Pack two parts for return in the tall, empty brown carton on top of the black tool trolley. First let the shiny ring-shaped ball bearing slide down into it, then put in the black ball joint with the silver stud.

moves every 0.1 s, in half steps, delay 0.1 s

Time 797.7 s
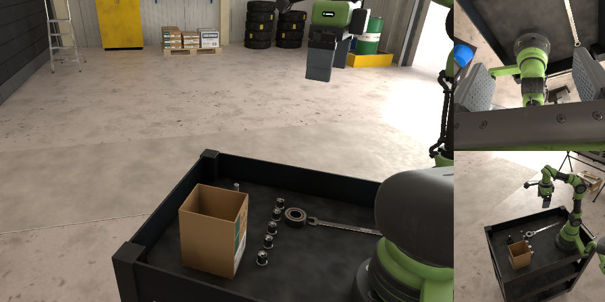C529 R544538387500600500551500586094

hold
R501512504
R502532513500502500495
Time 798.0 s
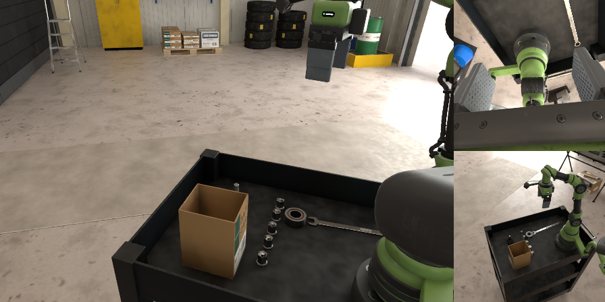C529 R544538387500600500551500586094

R503560525500504500500
R505586536500506500497
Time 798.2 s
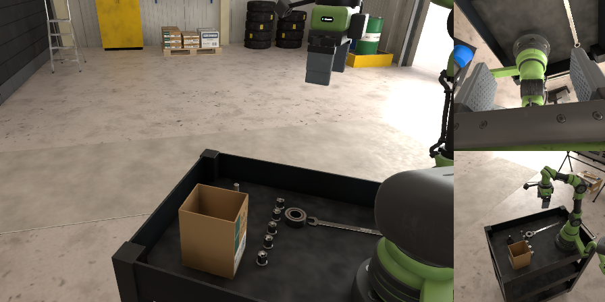C529 R544541388500600500552500586089

R507606544500508500500
R509616549500508500496
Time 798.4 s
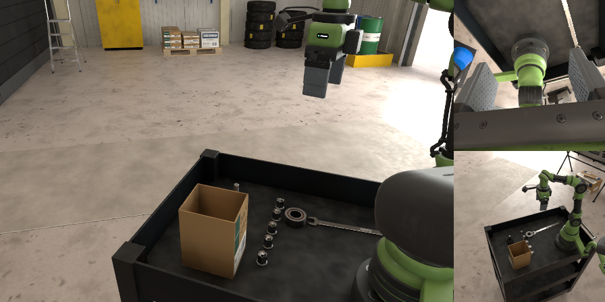C529 R544548391500600500553500585086

R508620551500508500500
R508622551500508500497
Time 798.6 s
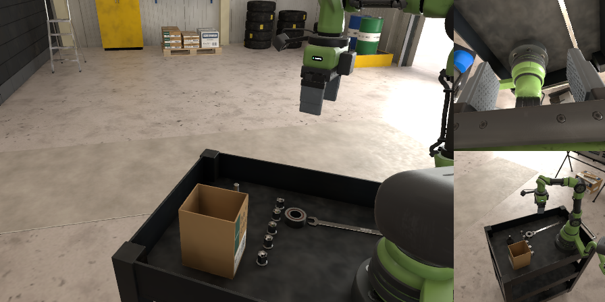C529 R545558395500600500555500583082

R506622550500508500500
R508622551502508500497
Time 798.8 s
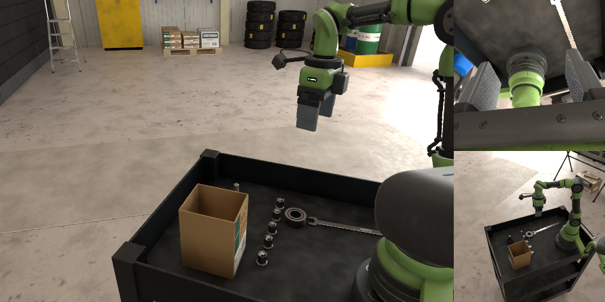C529 R545568399500600500557500582079

R507622548502508500500
R507622546502508500500
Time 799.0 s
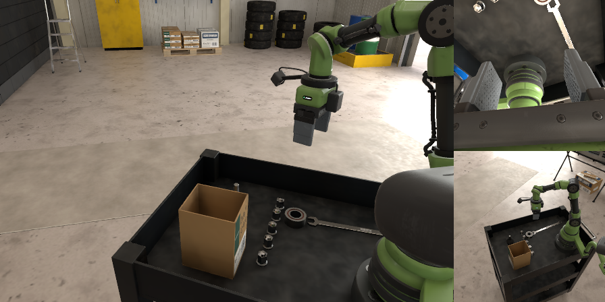C529 R546579404500600500559500581076

R506624542502508500500
R507626536500508500497
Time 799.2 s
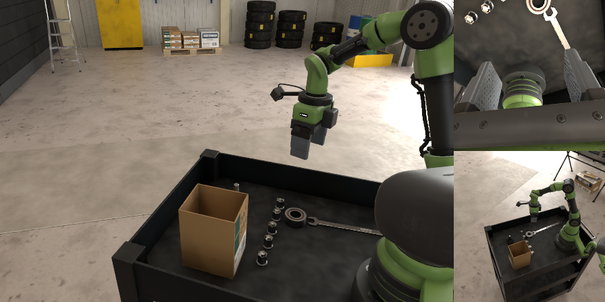C529 R546589407500600500561500579076

R506628530500508500500
R503630523502508500500
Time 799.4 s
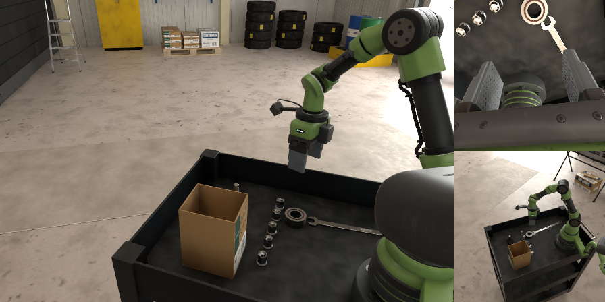C529 R547600410500600499563500578073

R503630517502508500500
R502628513502508500500
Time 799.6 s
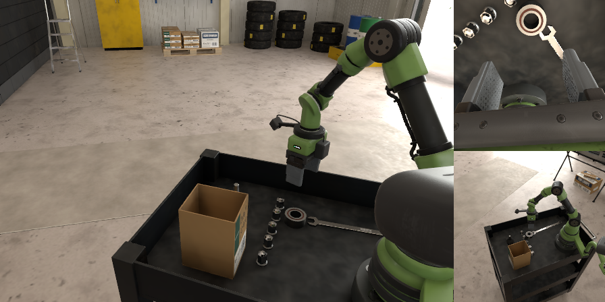C529 R547610412500600500565500576073

R501614506500506500500
R502592502500504500500
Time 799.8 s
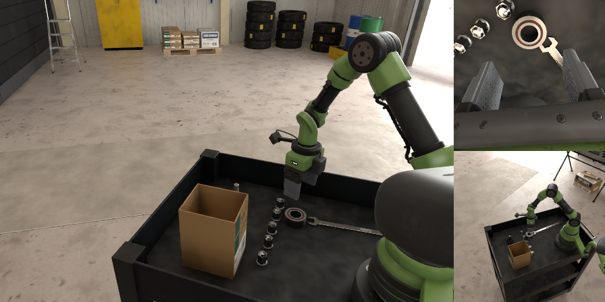C529 R547621413500600500567500574073

R500562500
R500532500502502500500
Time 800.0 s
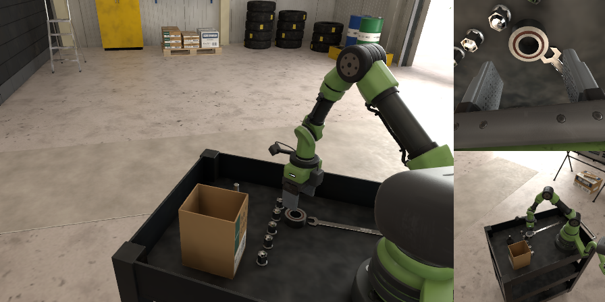C529 R548629413500600499568500574073

hold
hold
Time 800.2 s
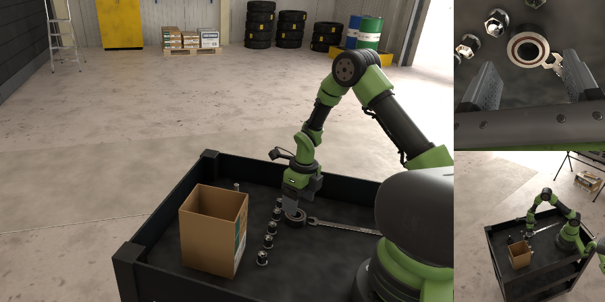C529 R547631413500600500568500573073

hold
R500504500
R498522502
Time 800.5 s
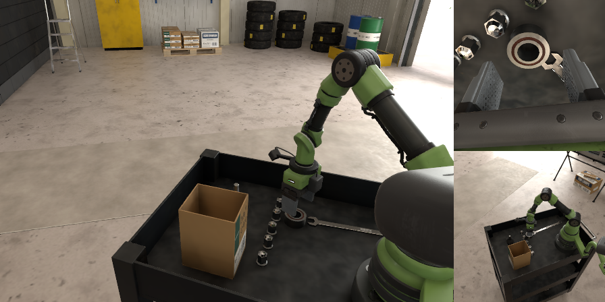C529 R547631413500600500568500573073

R496542501
R496556501
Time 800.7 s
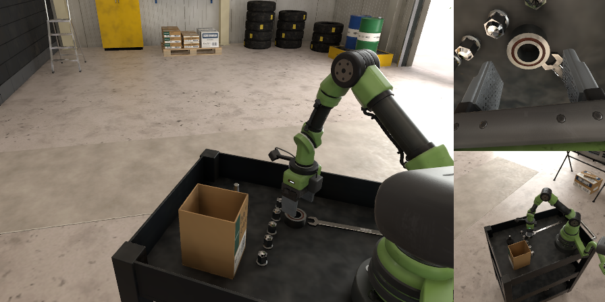C529 R547632413500600500568500573073

R498556500
R500540500
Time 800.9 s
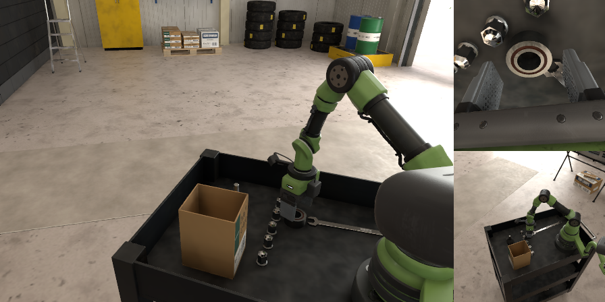C529 R547637413500600500568500573073

hold
hold
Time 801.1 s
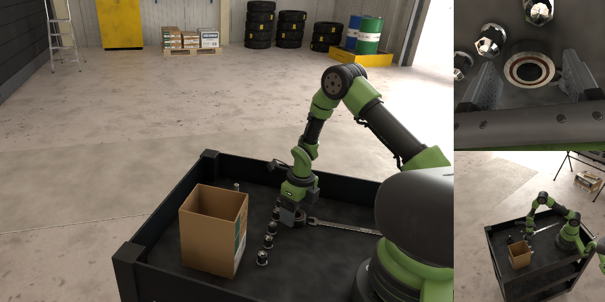C529 R547641413500600500568500573073

R500502500500500500460
R500500500500500500460
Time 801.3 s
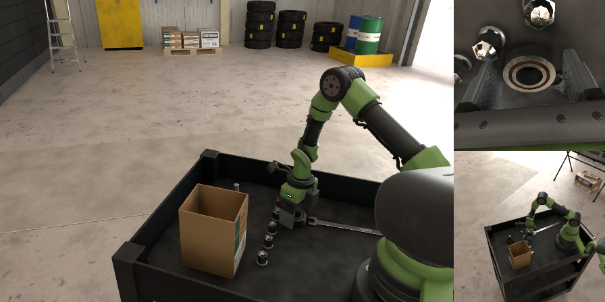C529 R547642413500600500568500573073

R500500500500500500460
R500500500498500500490
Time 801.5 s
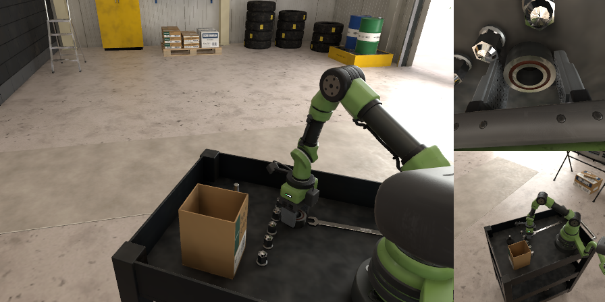C529 R547642413500600500568500573056

R500500500498500500490
R500500500500500500490
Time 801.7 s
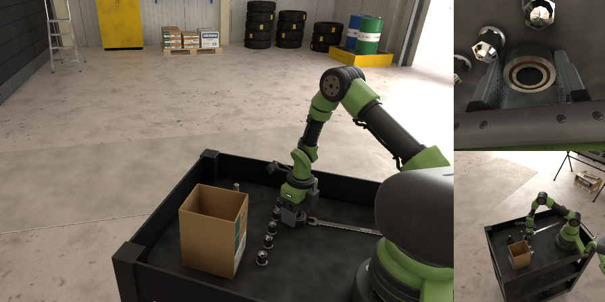C529 R547642413500600500568500573056

hold
hold
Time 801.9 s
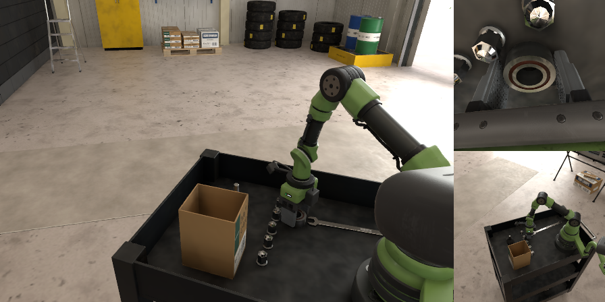C529 R547642413500600500568500573056

hold
hold
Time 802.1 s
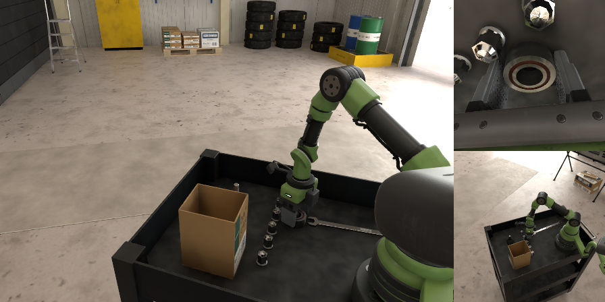C529 R547642413500600500568500573056

hold
R500484500
R498466498498500500500
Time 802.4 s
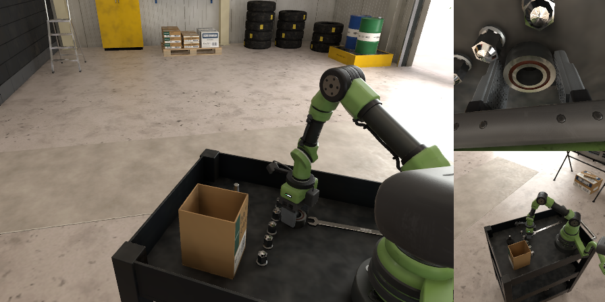C529 R547642413500600500568500573056

R491440494498506500500
R482420490498516500500
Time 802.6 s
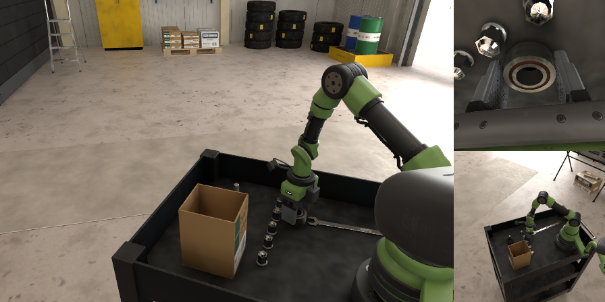C529 R547639413500600500568500573056

R471404482500528500500
R460394476500538500500
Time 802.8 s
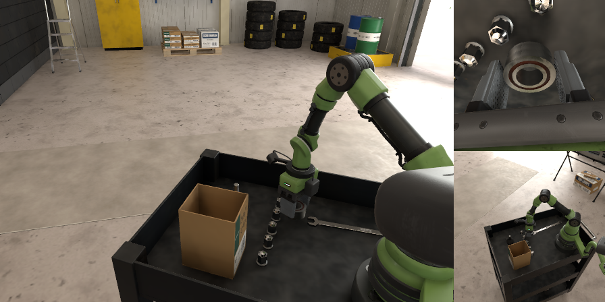C529 R545632412500600499572500570056

R453392470500544500500
R447394467500546500500
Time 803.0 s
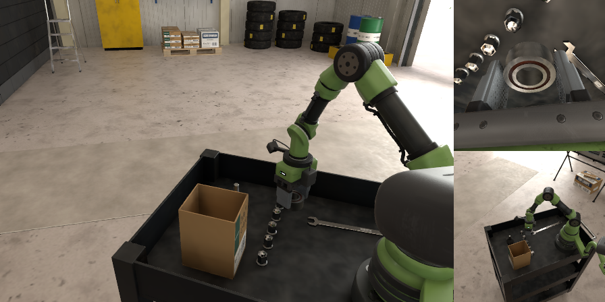C529 R542623410500600500579500561056

R444400464500548500500
R438408461500548500500
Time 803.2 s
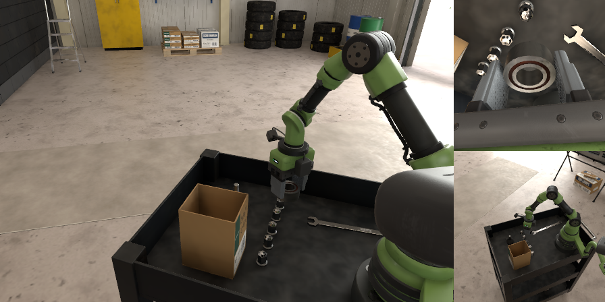C529 R538614407500600500587500550056

R433418458500548500500
R428426455500548500500
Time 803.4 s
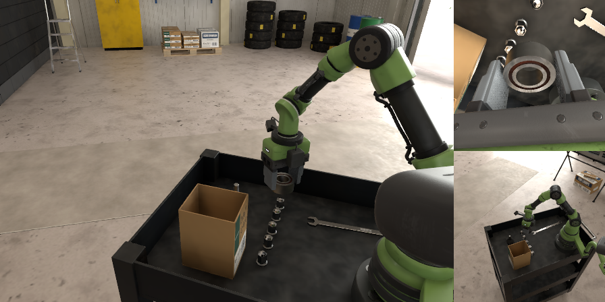C529 R532607404500600500593500537056

R422438452500548502500
R419446449500548502500
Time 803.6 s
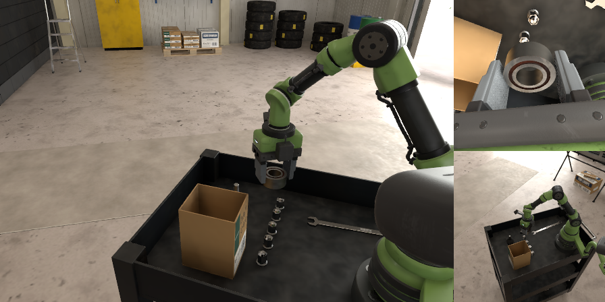C529 R527601400501600500597499524056

R413458446500546500500
R408468443500546500500
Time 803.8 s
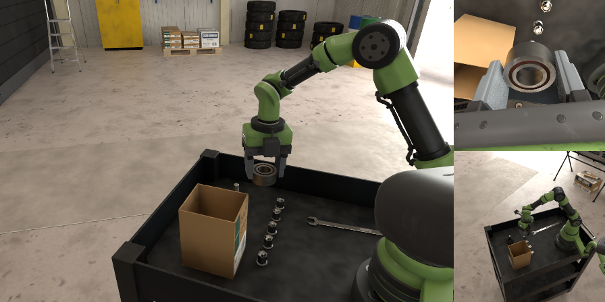C529 R520596396500600500599500511056

R402478439500548500500
R400488437500546502500
